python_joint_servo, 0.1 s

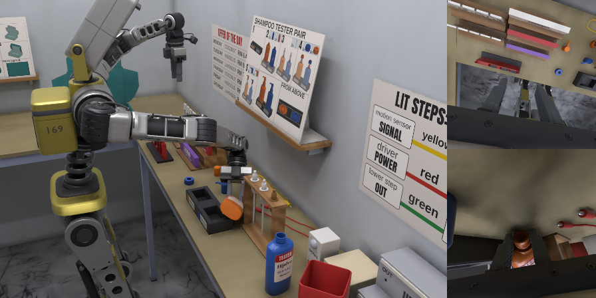R joints 79 3 -120 50 -92 104 -14, 462 -185 20, -30 -65 -70, 90 -44 2, 27. L joints 117 56 -87 105 -68 109 -122, 389 252 352, 0 0 -100, 7 -100 0, 48. Torso joints 471. Base. Camera -17 -1375 793, 31 86 -41, 94 -35 0
right.servo_j([1.375, 0.052, -2.087, 0.875, -1.604, 1.814, -0.247])
right.gripper.move(0.027)
left.servo_j([2.039, 0.976, -1.524, 1.838, -1.190, 1.908, -2.136])
left.gripper.move(0.048)
torso.move(0.471)
base.move(0.000, 0.000, 0.000)

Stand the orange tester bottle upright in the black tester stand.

right.servo_j([1.385, 0.058, -2.084, 0.889, -1.601, 1.820, -0.242])
right.gripper.move(0.013)
